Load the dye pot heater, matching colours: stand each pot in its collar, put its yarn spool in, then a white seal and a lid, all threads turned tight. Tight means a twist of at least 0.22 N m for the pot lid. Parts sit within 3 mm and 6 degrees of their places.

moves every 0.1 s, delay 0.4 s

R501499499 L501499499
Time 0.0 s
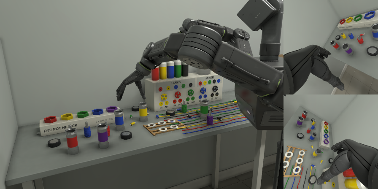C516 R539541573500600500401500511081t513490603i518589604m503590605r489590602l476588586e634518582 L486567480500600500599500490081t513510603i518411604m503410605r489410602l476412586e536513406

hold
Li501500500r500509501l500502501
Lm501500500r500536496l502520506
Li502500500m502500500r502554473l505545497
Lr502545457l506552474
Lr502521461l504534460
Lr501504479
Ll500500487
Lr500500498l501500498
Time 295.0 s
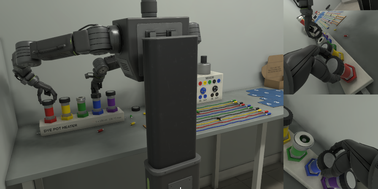C516 R429588578500600500455500589052t512507605i520572606m505572606r492535547l482535542e511530582 L367588554500600500406500466052t512493605i520428605m505428605r491465547l482465543e383519491

R502499499500483500500t500498500i500501500m500501500 L502499499500483500500t500501500i500498500m500498500
R501499499500473500500t499498500i500502500m500502500 L502499499500474500500t501501500i500498500m500498500
R501499499500459500500t499498500i500502500m500502500e526500514 L502499499500459500500t501502500i500497500m500497500
R502499499500447500500t499497500i500503500m500503500 L502498499500445501500t501503500
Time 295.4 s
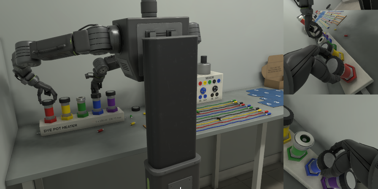C516 R429588578500600500453500588054t513506605i520573606m505572606r492536547l482535542e511530582 L367588554500600500407500464054t511494605i520428605m505427605r491465547l482465543e383519490

R503499499500439500500t500498500i500502500m500503500r500500501l500499501 L502498499500436501500e497485453
R503499500500437501500r500499502l500498502 L502498499501435501500r500502502l500501503
R502499501500442501500m500501500r499499505l500498504 L502498499502440500500r500501505
R500498502499449502500r499499503l500499503 L502498500502447500500r500501504l501502503
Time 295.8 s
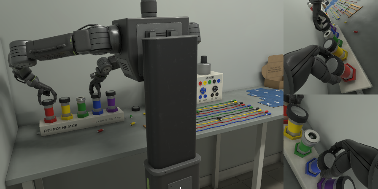C516 R428588578501600500426501567058t512504605i520575606m505575606r492535547l482535542e516529585 L367589554500600499424499435059t512496605i521425605m505424605r491465547l482465543e382518483

R500498502499454501500r500500502 L503498500502452499500i499500500l501501504
R500498501499454501500r500500502l501500501 L503498501502452499500r500500502
R501499499500453501500l501500501 L502498501501451500500
R501499498500448501500l500500501 L501497501502459501500t501500500r500500502
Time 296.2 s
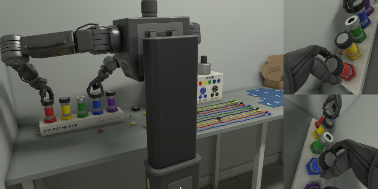C516 R429589578502600501400502503062t512502605i520577606m505577606r492534550l482533545e523525590 L367589553499600498487498401062t512498605i521424605m505423605r491466550l482466546e382513468

R501499499500443501500r500500502l500500501e456508473 L500497501502474501500r500500502l500500501
R501499498499449501500l500500501 L500498500501488501500l500500501
R501498498499467501500r500500502l500500501 Lr500500502
Rl500500501
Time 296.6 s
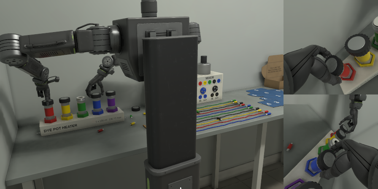C516 R429588579501600501409502458062t513502605i520577606m505577606r492534552l482533547e521528588 L368589553501600498534498406062t512498605i520423605m505423605r491466553l482467549e382512464

Rl500500501
R503499499l501500502
Rl500500501
Rt500502500i499498500m501497500l500500501 Lt500497500i500503500m500503500
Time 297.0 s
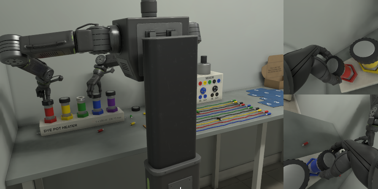C516 R428588578500600499448500415062t513502605i520577606m505577606r492533555l482533548e509530580 L367588554500600500555500417062t513498605i520424605m505423605r491466555l482467550e382513465

R501499499501503500500t500507500i499493500m501492500 L501500500501503500500t500492500i500509500m500508500
R502499499501507500500t500511500i500489500m500488500 L501499500501507500500t500495500i500504500m500506500
R503499499501509500500t500501500i500501500m500499500 L502499500501510500500t500494500i500502500m500502500r500500499
R503499499500511500500t501507500i500499500m500499499r500500499l501500499 L502499499500511500500t500487499i500504500m500503499r500500498l500500498
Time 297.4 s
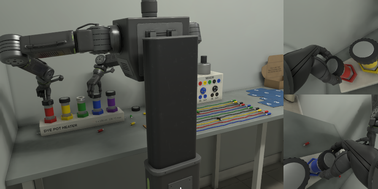C516 R429588579500600500449500414062t513502605i520577606m505577606r492533555l482533549e508530579 L368588554500600499555500417062t513498605i520424605m505423605r491466555l482467550e382513465

R503499500500515500500t502514500i499496500m500495499r500500498l501500498 L502499500500515500500t500480499i500508500m500507499l501500498
R502499500500520500500t502518499i499492500m500492499r500500497e517497511 L502499500500519500500t500482499i500509500r500500497
R502499499500528501500i499492500l500500498 L502499499500524500500t500481498i499511500m500510499l501499498
R502499499500534501500t503517498i499490499m499490498r500500498l500500498 L502499499500527500500r500500498
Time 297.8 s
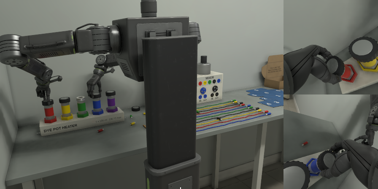C516 R428588578500600501443501418055t512505605i520573606m505573606r492533555l482533550e510530581 L367588554500600500549500413055t513495605i520427605m505427606r491466555l482467550e382513465

R502499499500535501500r500500498 L501499499500529500500r500500498l500500498
R502499499499532501500r500500498l500500498e513484511 L501499500501529501500r500500498l500500498
R502499499499529501500 L501499500501530500500
R502499499499528500500r500500498l500501498 L502499500500530500500i500511499r500500498l500499498
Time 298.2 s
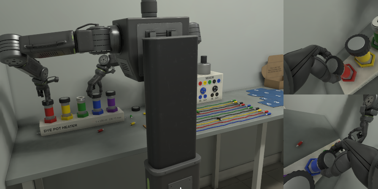C516 R429588579501600501424501435053t512508605i520573606m506573605r492533552l482533547e515530585 L368588554500600500528500404053t513493605i520428605m505428605r492466552l482467547e382512464

R502499499500527500500 L503499500500530500500
R502499499500527500500 L503499500501530500500t495481497r500499498l500499498
R502499499500527501500t501518498m500491499r500501499l500501499 L503499499501531500500
R502498499499527501500 L503499499501530500500t491481497l500499499
